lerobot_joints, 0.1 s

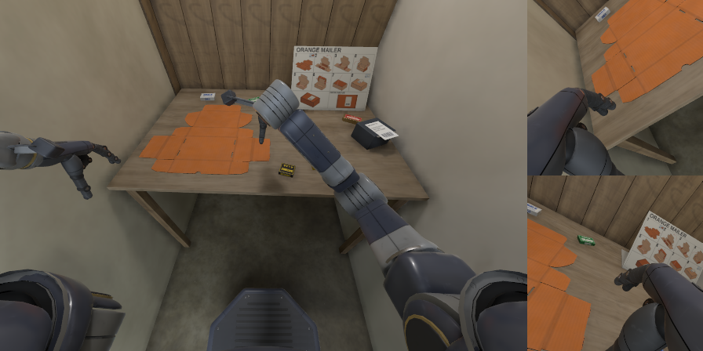R joints 3 67 -46 89 10 -97 58, 601 -2 195, 31 12 -94, 94 -18 29, 96, tips 15 -12 123, 23 106 124, 6 106 125, -10 40 66, -21 39 60. L joints 86 69 -48 107 72 -98 5, 406 427 172, 0 0 -100, -100 0 0, 96, tips 15 12 123, 23 -106 124, 6 -106 125, -10 -40 66, -21 -39 60. Torso joints 449. Base. Head 0 50. Camera 110 2 526, 64 0 -77, 0 -100 0
{"right_j1.pos": 2.6, "right_j2.pos": 66.9, "right_j3.pos": -46.3, "right_j4.pos": 89.4, "right_j5.pos": 9.9, "right_j6.pos": -96.8, "right_j7.pos": 58.1, "right_grip.pos": 100, "right_thumb_x.pos": 15.1, "right_thumb_y.pos": -12.3, "right_thumb_z.pos": 123.0, "right_index_x.pos": 23.2, "right_index_y.pos": 105.5, "right_index_z.pos": 124.3, "right_middle_x.pos": 5.9, "right_middle_y.pos": 106.3, "right_middle_z.pos": 125.3, "right_ring_x.pos": -9.8, "right_ring_y.pos": 40.1, "right_ring_z.pos": 66.0, "right_little_x.pos": -20.9, "right_little_y.pos": 38.6, "right_little_z.pos": 59.9, "left_j1.pos": 86.3, "left_j2.pos": 68.6, "left_j3.pos": -48.1, "left_j4.pos": 106.9, "left_j5.pos": 72.3, "left_j6.pos": -97.6, "left_j7.pos": 4.9, "left_grip.pos": 100, "left_thumb_x.pos": 15.1, "left_thumb_y.pos": 12.3, "left_thumb_z.pos": 123.0, "left_index_x.pos": 23.2, "left_index_y.pos": -105.6, "left_index_z.pos": 124.3, "left_middle_x.pos": 5.9, "left_middle_y.pos": -106.2, "left_middle_z.pos": 125.3, "left_ring_x.pos": -9.7, "left_ring_y.pos": -40.3, "left_ring_z.pos": 66.3, "left_little_x.pos": -20.9, "left_little_y.pos": -38.6, "left_little_z.pos": 59.9, "t1.pos": 448.6, "forward.pos": 0.0, "left.pos": 0.0, "turn_left.pos": 0.0, "pan.pos": 0.1, "tilt.pos": 49.8}

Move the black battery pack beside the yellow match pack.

{"right_j1.pos": 9.0, "right_j2.pos": 68.7, "right_j3.pos": -54.3, "right_j4.pos": 88.5, "right_j5.pos": 18.6, "right_j6.pos": -98.7, "right_j7.pos": 62.1, "right_grip.pos": 100, "right_thumb_x.pos": 14.9, "right_thumb_y.pos": -12.0, "right_thumb_z.pos": 123.1, "right_index_x.pos": 23.1, "right_index_y.pos": 105.6, "right_index_z.pos": 124.3, "right_middle_x.pos": 5.9, "right_middle_y.pos": 106.3, "right_middle_z.pos": 125.3, "right_ring_x.pos": -9.5, "right_ring_y.pos": 40.3, "right_ring_z.pos": 66.0, "right_little_x.pos": -20.7, "right_little_y.pos": 38.6, "right_little_z.pos": 59.7, "left_j1.pos": 86.2, "left_j2.pos": 68.8, "left_j3.pos": -48.0, "left_j4.pos": 106.9, "left_j5.pos": 72.4, "left_j6.pos": -97.7, "left_j7.pos": 5.0, "left_grip.pos": 100, "left_thumb_x.pos": 15.1, "left_thumb_y.pos": 12.0, "left_thumb_z.pos": 123.1, "left_index_x.pos": 22.6, "left_index_y.pos": -105.7, "left_index_z.pos": 124.2, "left_middle_x.pos": 5.5, "left_middle_y.pos": -106.2, "left_middle_z.pos": 125.3, "left_ring_x.pos": -9.5, "left_ring_y.pos": -40.5, "left_ring_z.pos": 66.2, "left_little_x.pos": -20.6, "left_little_y.pos": -38.6, "left_little_z.pos": 59.7, "t1.pos": 447.3, "forward.pos": 0.0, "left.pos": 0.0, "turn_left.pos": 0.0, "pan.pos": 0.1, "tilt.pos": 49.8}
